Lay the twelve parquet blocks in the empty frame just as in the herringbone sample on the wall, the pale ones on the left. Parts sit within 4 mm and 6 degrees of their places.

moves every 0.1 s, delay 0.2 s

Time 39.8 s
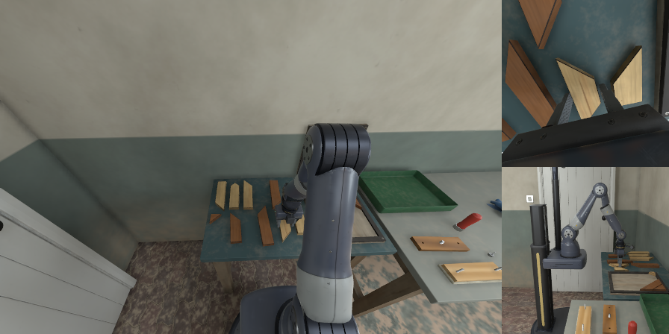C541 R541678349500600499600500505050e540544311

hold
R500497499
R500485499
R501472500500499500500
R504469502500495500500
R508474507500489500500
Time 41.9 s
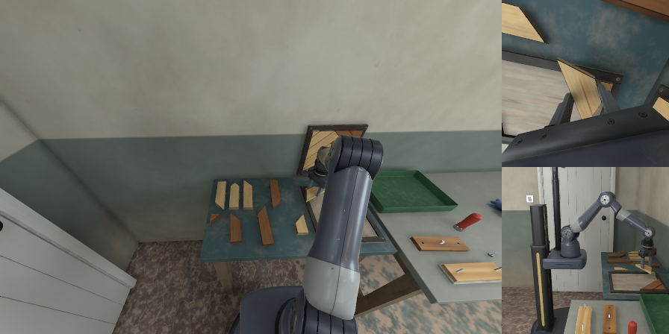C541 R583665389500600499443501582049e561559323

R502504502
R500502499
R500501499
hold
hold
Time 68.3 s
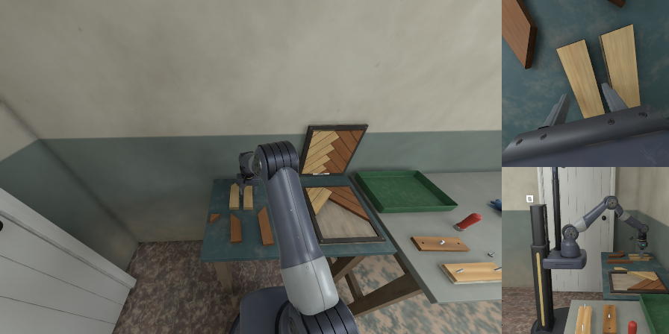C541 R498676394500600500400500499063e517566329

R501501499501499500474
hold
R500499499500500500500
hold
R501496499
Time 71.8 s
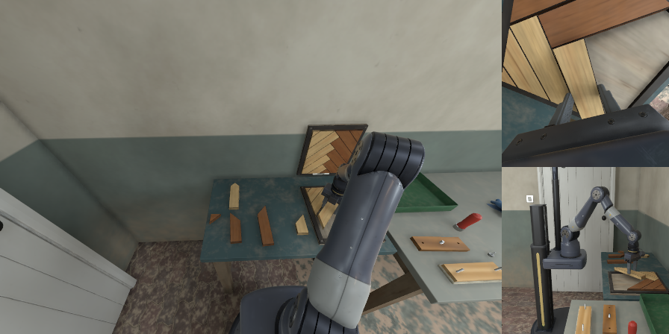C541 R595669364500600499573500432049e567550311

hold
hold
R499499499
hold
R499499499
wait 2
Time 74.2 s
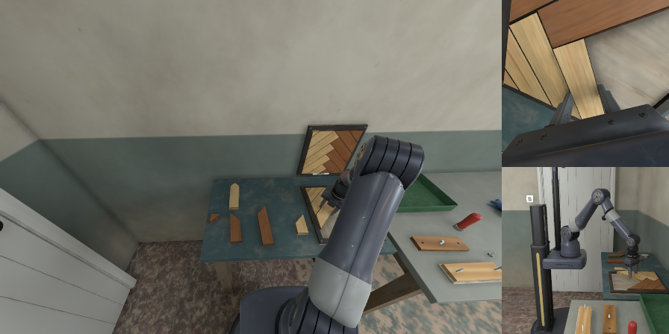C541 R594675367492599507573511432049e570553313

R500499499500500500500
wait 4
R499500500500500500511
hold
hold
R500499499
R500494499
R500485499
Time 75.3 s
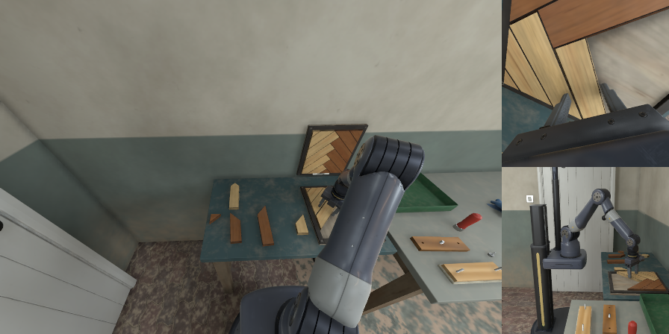C541 R594675367492599507573511432060e570553313

R494480497500498500500
R485482495500495499503
R471487492499491499500
R457492490499486499500
R446495487499482498500
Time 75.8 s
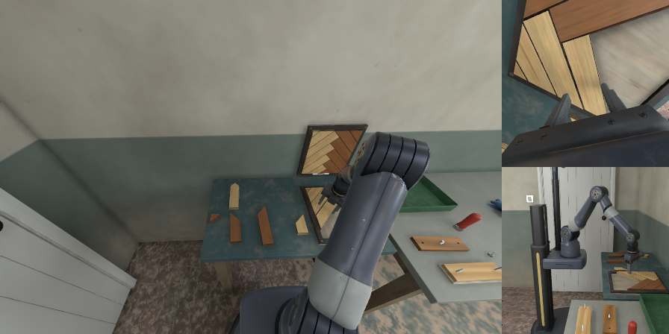C541 R591668366493599507575510435062e567549309

R440498485499480498500
R436499484498479498500
R435500484498479498500
R435500484499479498500
R436500484500479498500
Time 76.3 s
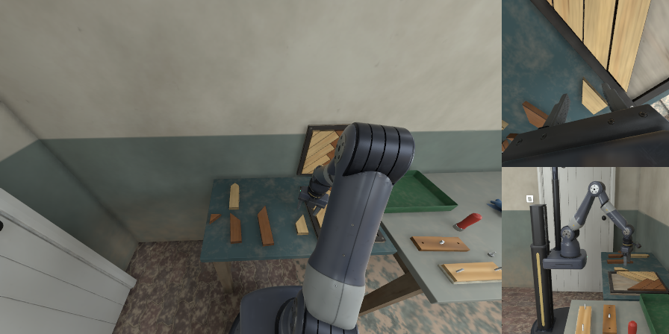C541 R561665359495600502593506463063e551541306

R438502484500480498500
R443507486499482499500
R453512489499485499500
R466515492500489499500
R480514495500493500500
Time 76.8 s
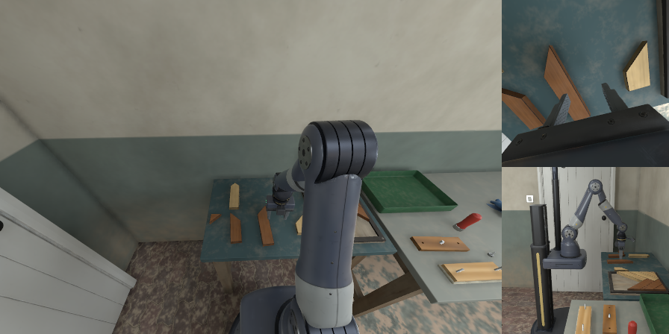C541 R527667351499600500600501500063e533539303

R492510498
R498507499
R500503500
R501501500
hold
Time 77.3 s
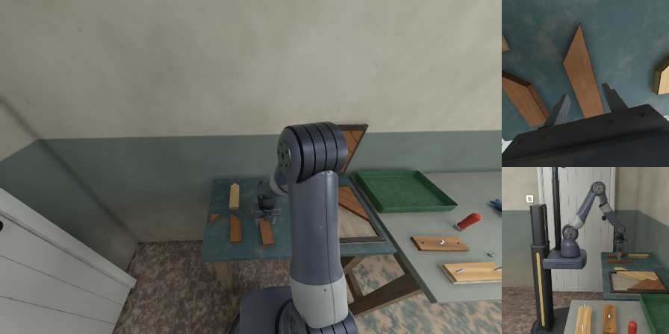C541 R517673348501600500599499512063e527542307

hold
hold
R501505500
R501509500
R501509500
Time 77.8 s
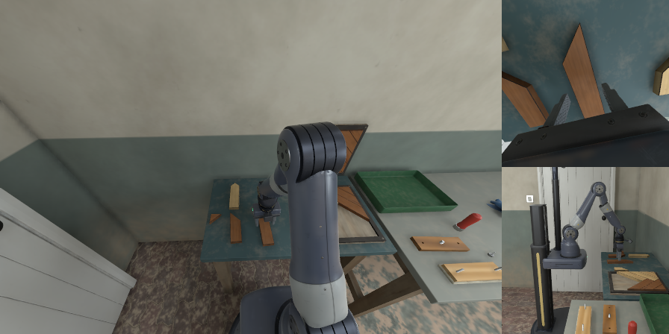C541 R517674348500600500599500512063e527542307

R501507500
hold
R501501500500500500474
hold
R500500499
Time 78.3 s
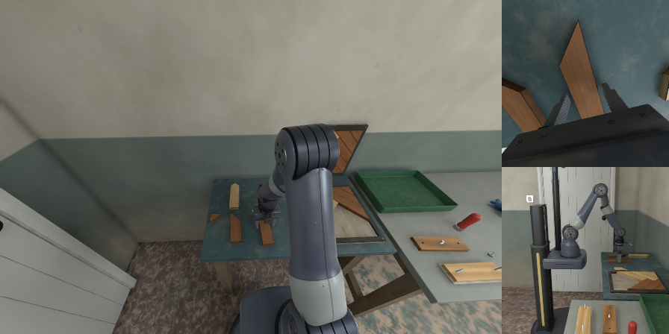C541 R517678349500600499599500512063e526544310

hold
hold
hold
R501497499
R501485499
R502472500
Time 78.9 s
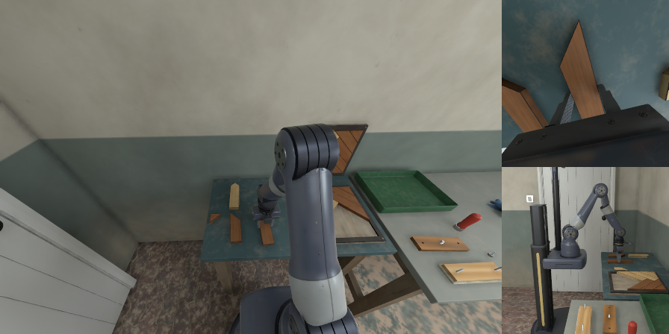C541 R517678348500600499599500512049e526544311

R507470500500504500500
R516474501500510500500
R531483502500520500500
R545491504500529500500
R558496505500537500500
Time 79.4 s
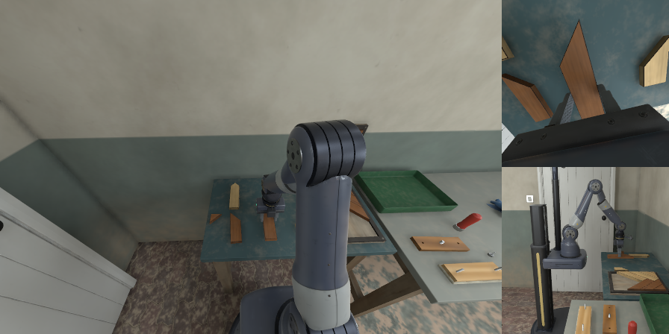C541 R522665349500600500600500501049e530538302

R564498506500542499500
R568499506500544499500
R569500506500544499500
R569500505500544499500
R568500506500544499500
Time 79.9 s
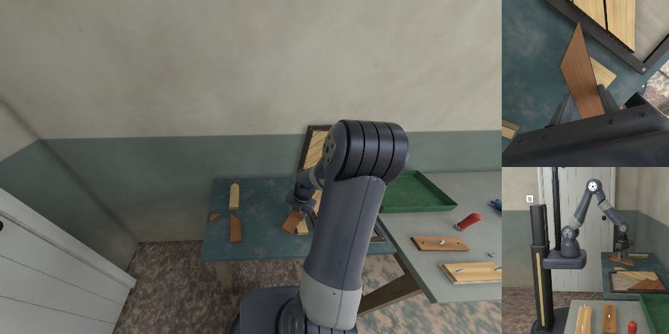C541 R555664352499600499574500432049e545538301

R569500506500545499500
R568500506500545499500
R570500506500545499500
R569500506500545499500
R563503506500541499500
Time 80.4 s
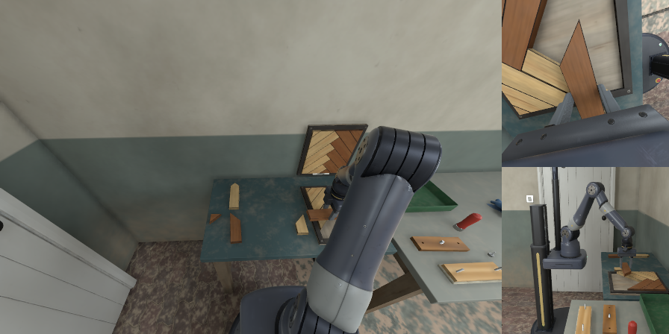C541 R593664355499600499497499400049e563543304

R556505505500537499500
R544508504500529499500
R529508502500518499500
R514507501500509499500
R504505500
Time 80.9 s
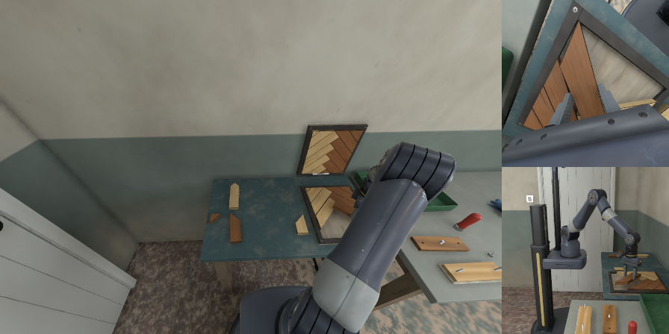C541 R622667358500600499436499423049e579554307

R500502500501501500500
R499501500
hold
hold
hold
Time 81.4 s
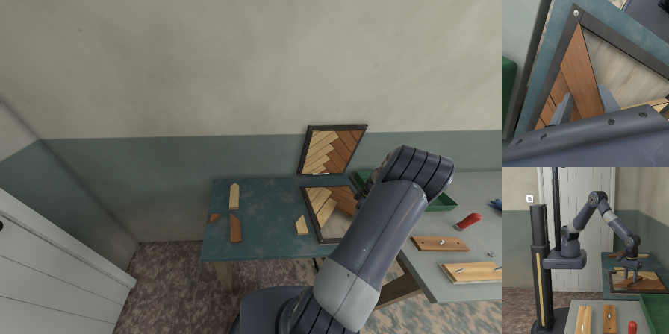C541 R625669358500600500431500427049e582557308

hold
hold
R499499500
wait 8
R500500499
R502502498
R503503498
R501504499
R500504499
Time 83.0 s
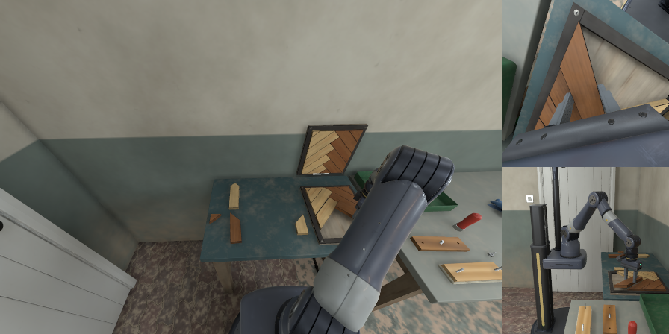C541 R625670358500600500432500427049e583557309

R499504499
R499505499
R499504500501500498500
R500504501503500497500
R499502501505500496500
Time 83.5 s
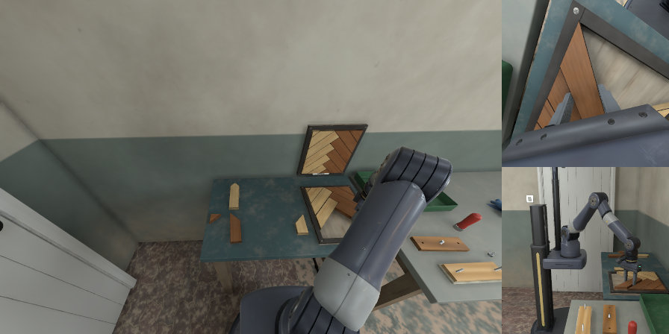C541 R625673358500600500432500427049e584558309

R498501502505500495500
R498501502504500496500
R499500501
hold
hold
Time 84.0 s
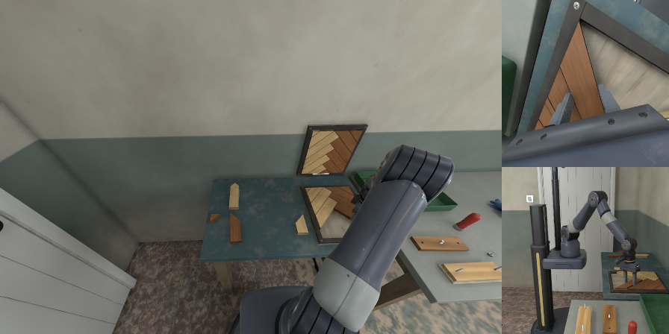C541 R625674359507599507432510427049e582556309

R499499500
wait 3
R499500500500500500511
hold
hold
R500499499
R500498499
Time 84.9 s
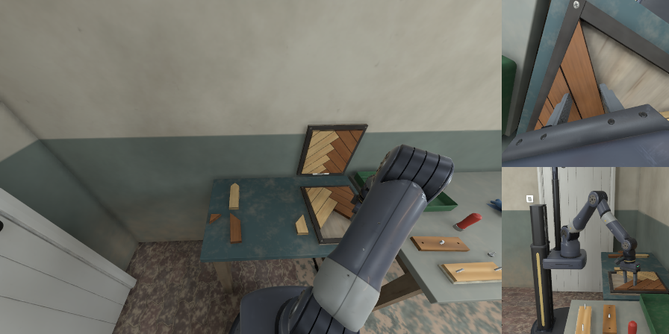C541 R625674359507599507432510427060e582556308

R500491499
R498482499500498500500
R492480501500492500503
R484484503500484500500
R473489505500472501500
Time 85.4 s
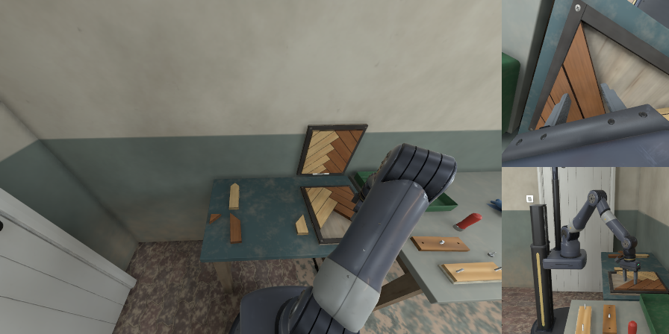C541 R625671359507599507433510427060e581554307

R464494508499461501500
R456497510499453500500
R452499511499448500500
R450499511499446500500
R450500511499446500500
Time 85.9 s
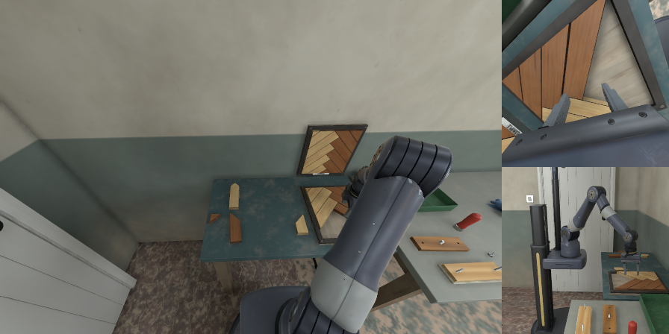C541 R609665362502600509485509401063e572549306

R451499511499447500500
R450500510499446500500
R449500510499445500500
R450500511500446500500
R451499511500446500500
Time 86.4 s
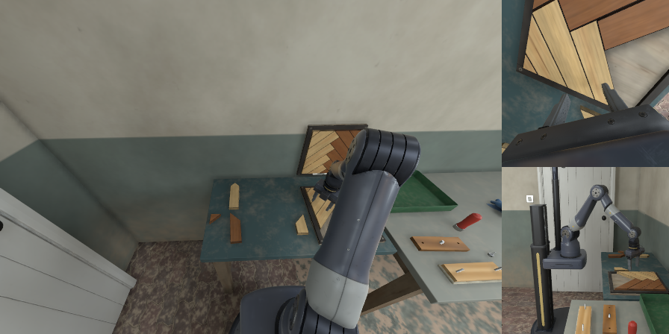C541 R581665369495600504577506436063e561547311

R451499511500446499500
R450500511500446499500
R451500510500447500500
R451499511501447500500
R451499511501446500500
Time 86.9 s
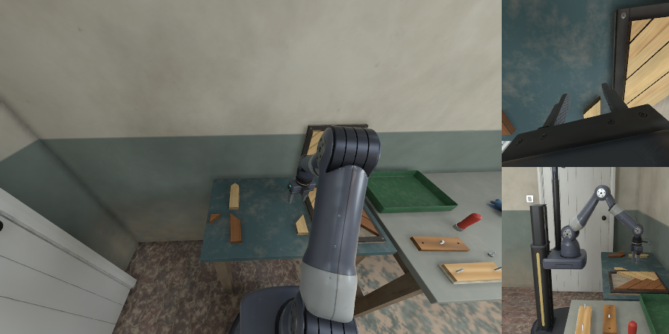C541 R554666375496600498594505533063e547548316

R452499510501447500500
R450500511501446500500
R450500511501446500500
R452500510501447501500
R451499511502446501500
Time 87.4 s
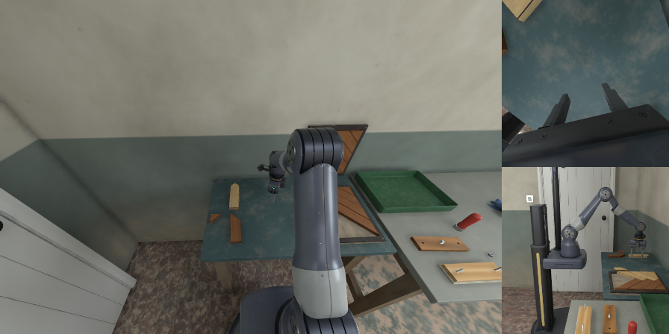C541 R527666381500600497521503598063e533551320

R451499511502446501500
R451499511501446501500
R453500510500447501500
R454504510501449501500
R459509509501455501500
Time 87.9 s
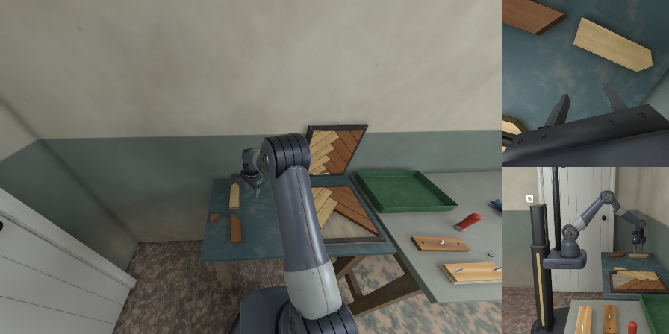C541 R500666388502600499428502569063e519557323

R469512507500466501500
R479514504500476501500
R490512502500487501500
R497509500
R500505499501499501500
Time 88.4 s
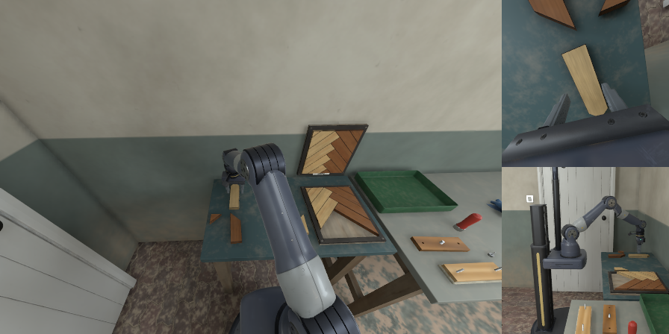C541 R480671392501600500400501501063e508567327

hold
hold
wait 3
R502499499
R503499499
hold
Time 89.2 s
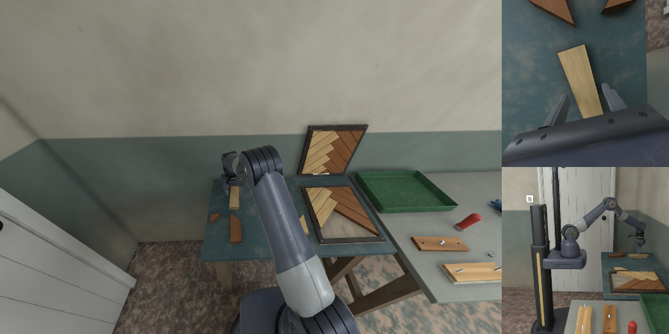C541 R478674392500600500400500496063e508568328

hold
R501499499
hold
R501501499
R501505499
R501508499
R500508499
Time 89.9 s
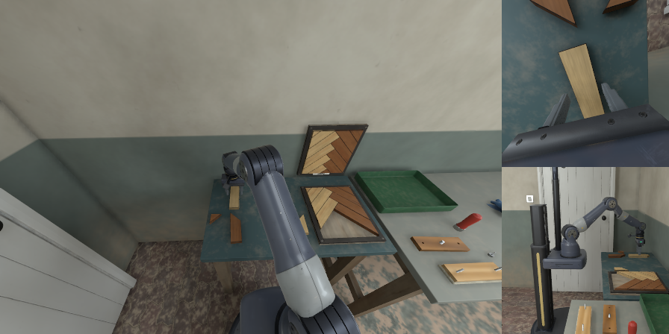C541 R479674392500600501400500496063e508568328

R500505500
R501502500
R501500499500500500474
hold
hold
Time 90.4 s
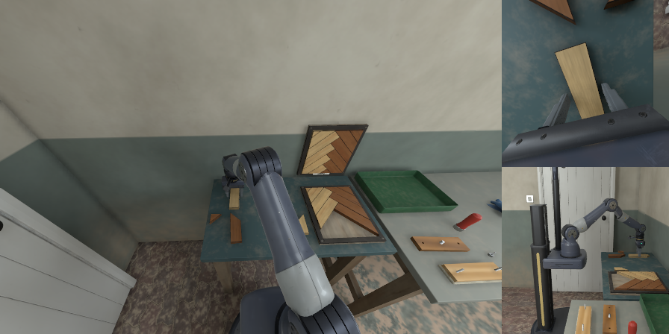C541 R479678393500600500400500496063e507570329

hold
hold
hold
R501492499
R501478499
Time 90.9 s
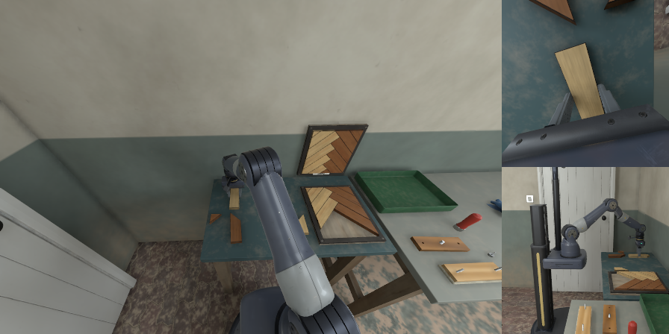C541 R479678392500600500400500496049e507570329

R503469498500503500500
R508470496500507500500
R517477493500515500500
R529486490500526500500
R539493486500537500500
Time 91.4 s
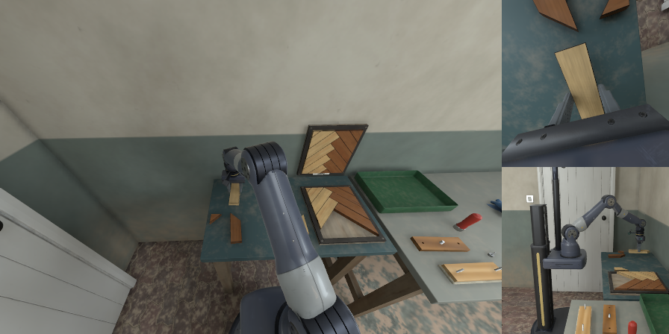C541 R481667391500600500400500504049e509564325

R547496482500544500500
R552498480500549500500
R554499480500551500500
R553499480500551500500
R552498480499550500500
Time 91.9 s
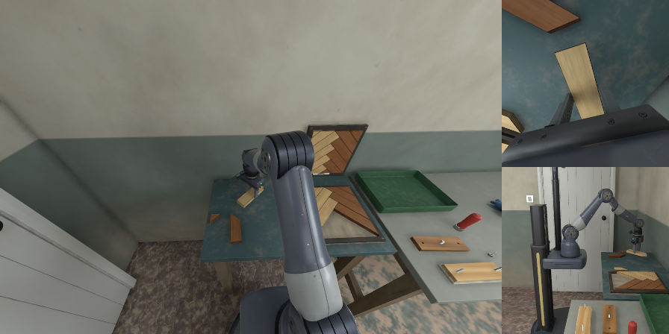C541 R505664383500600500432500574049e521553320

R552499480499550500500
R553499479500551499500
R553499480500551499500
R553499480500551500500
R551499480500550500500
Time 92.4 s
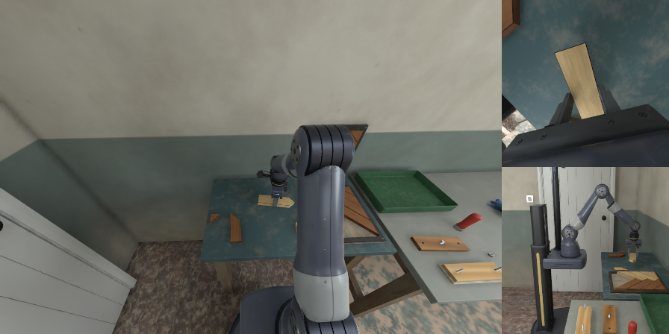C541 R533664372500600500522500597049e535546313

R552499480499550500500
R553499480499551500500
R553499481500551499500
R553499480500551499500
R551499481500550500500
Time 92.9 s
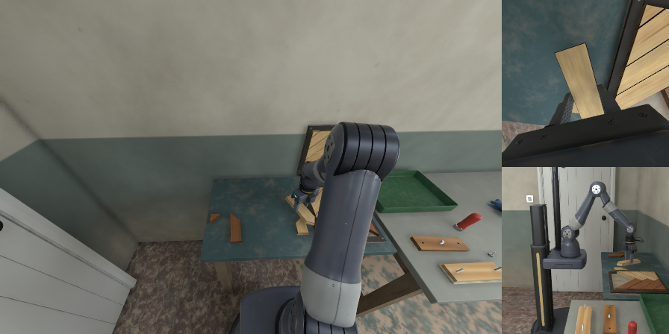C541 R562664362500600500593500537049e549542307

R549501482499548500500
R547504482499546499500
R539506485500537499500
R529507489500528499500
R518508493500517500500
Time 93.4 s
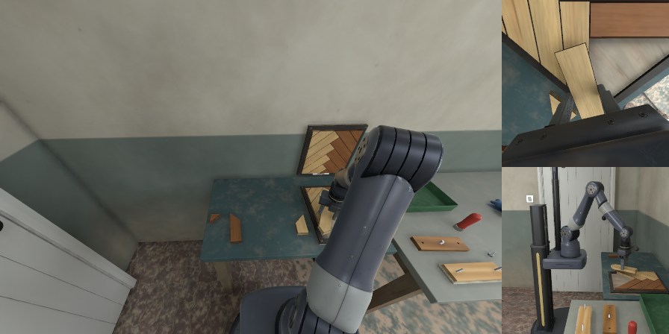C541 R589665352500600500586500450049e562542303

R507507497500508500500
R501504499
R499501500
R500500500
R500500500
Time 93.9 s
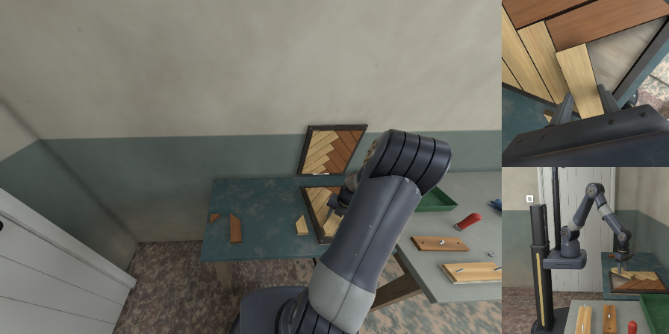C541 R595669350500600500573500432049e567545304

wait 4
R499499499
R498500499
hold
hold
hold
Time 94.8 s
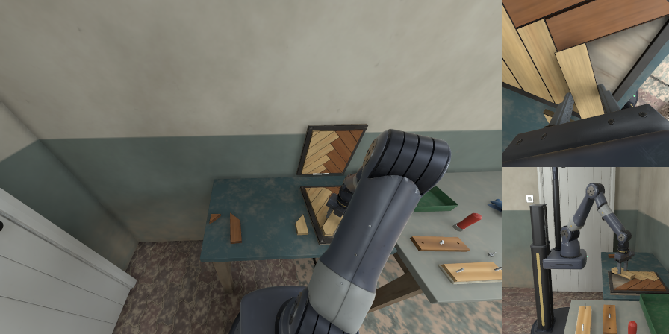C541 R595669350500600500573500432049e567545304

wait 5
R500500500
R501502500
R501504499
R500505499
R500505499
R500505500
R500505500
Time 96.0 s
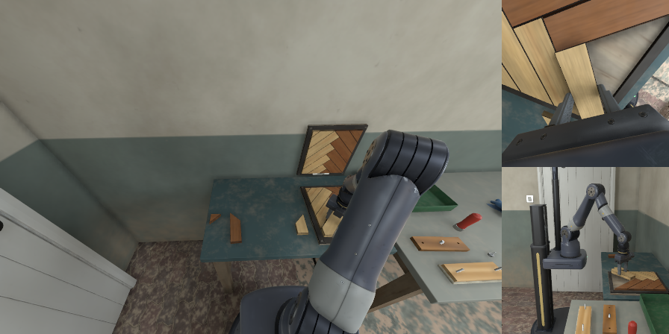C541 R595671350500600500573500432049e568546305

R500504500502500501500
R500503500504500503500
R500502501505500505500
R501502501505500505500
R501501501503500503500
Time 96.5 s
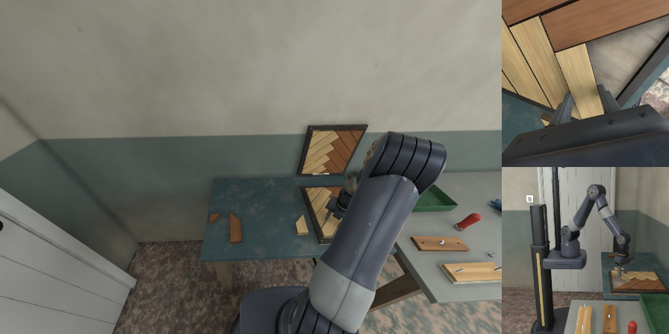C541 R595674350498600503573503432049e570547306

hold
hold
R500499500500500500511
hold
hold
